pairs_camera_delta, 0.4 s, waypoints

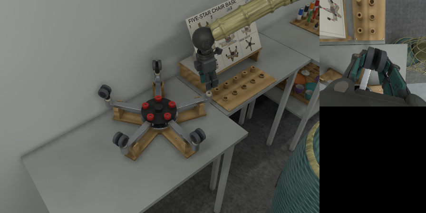R 214 -109 1303, 21 65 73, 34 66 -68, 41. Camera 1033, -4 -70 -71

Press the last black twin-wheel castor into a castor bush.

position x=+1 y=+11 z=+10 rotation rx=+0.0 ry=-0.2 rz=-0.2 grip=-10
